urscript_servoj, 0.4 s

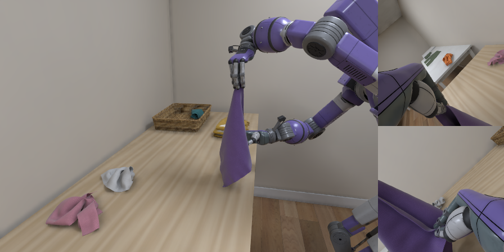R joints 59 25 -56 110 -15 -38 138, 557 76 944, 37 91 -17, 93 -38 0, 0, tips 14 40 125, 21 49 125, 4 49 125, -12 47 121. L joints 158 2 -123 60 91 -115 107, 583 138 1193, -2 28 -96, -27 -93 -26, 0, tips 10 -38 124, 18 -46 124, 5 -50 126, -13 -47 122. Torso joints 396. Base. Camera 495 1039 1333, 27 -91 -30, -96 -27 -3
servoj([1.0319, 0.4428, -0.9708, 1.9243, -0.2678, -0.6588, 2.4052]) # right
rq_move(255) # right
set_thumb([0.014, 0.040, 0.125]) # right
set_index([0.021, 0.049, 0.125]) # right
set_middle([0.004, 0.049, 0.125]) # right
set_ring([-0.012, 0.047, 0.121]) # right
servoj([2.7541, 0.0425, -2.1384, 1.0446, 1.5940, -2.0126, 1.8732]) # left
rq_move(255) # left
set_thumb([0.010, -0.038, 0.124]) # left
set_index([0.018, -0.046, 0.124]) # left
set_middle([0.005, -0.050, 0.126]) # left
set_ring([-0.013, -0.047, 0.122]) # left
set_torso([0.396])
set_base([0.000, 0.000, 0.0000])

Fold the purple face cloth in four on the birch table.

servoj([1.0466, 0.4564, -0.9775, 1.9253, -0.2519, -0.6531, 2.3960]) # right
set_thumb([0.018, 0.063, 0.115]) # right
set_index([0.020, 0.036, 0.120]) # right
set_middle([0.004, 0.044, 0.122]) # right
servoj([2.7620, 0.0501, -2.1334, 1.0667, 1.5902, -2.0029, 1.8765]) # left
rq_move(254) # left
set_thumb([0.017, -0.063, 0.115]) # left
set_index([0.020, -0.036, 0.119]) # left
set_middle([0.005, -0.041, 0.121]) # left
